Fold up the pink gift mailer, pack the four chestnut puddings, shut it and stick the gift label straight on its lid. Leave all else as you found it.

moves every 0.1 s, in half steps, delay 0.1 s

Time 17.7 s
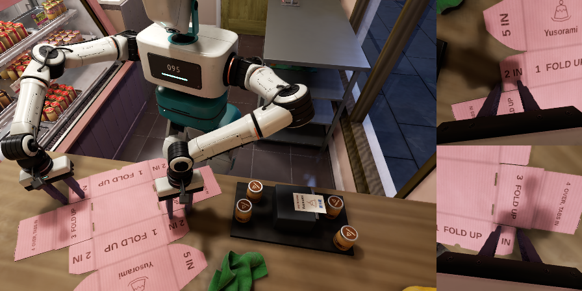C547 R381692368511599505407512465045e368606437 L467692354489599496407488465043e544598373

R519500557500528500500e457474550 L490500478499528502500
R524500569501534498500 L487500471499534502500
R526500570501534498500 L485500471499534502500
R530500569501534498500e461488555 L481500472499536502500
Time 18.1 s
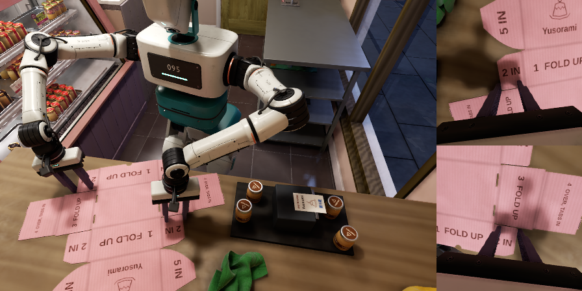C547 R385692380511599502402511484045e361601446 L465692350489599499402489484044e541600372

R533500568501534498500e464496552 L478500475499536504500
R534500564501534498500e472494546 L474500476497536503500
R536500562501534498500e475498543 L473500478499536504500
R539500559501534498500e481496536 L468500480499536502500
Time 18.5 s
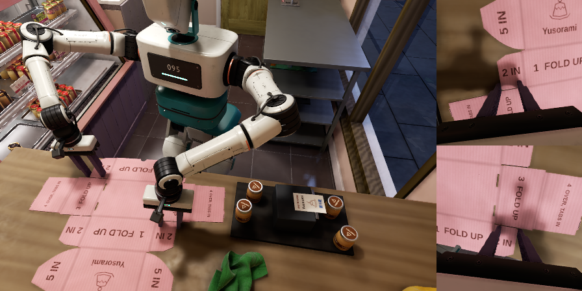C547 R391692395511599499401511510045e353598457 L461692344489599501401489510044e536603371

R542500558501534498500 L468500482499534502500
R542500556501534498500 L465500486499534504500
R541500551501532498500e490504522 L467500491499532502500
R521494535501520498500e488512521 L481494488499522502500
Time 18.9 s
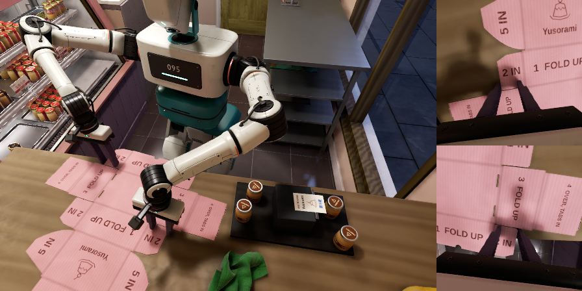C547 R400692407511599495407512535045e351596464 L455692341489599504407488535044e529606369

R501488519 L497488489
R496490507 L505488491
hold
R498500499
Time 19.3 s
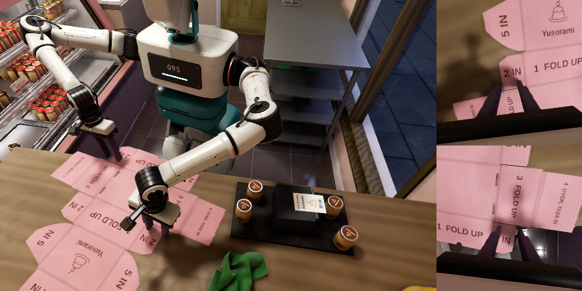C547 R402691411511599495409513540044e348597468 L454690339489599505410488541043e526607369

hold
L505500506
R499498502 L517500534
R500498506501500502500 L531498565
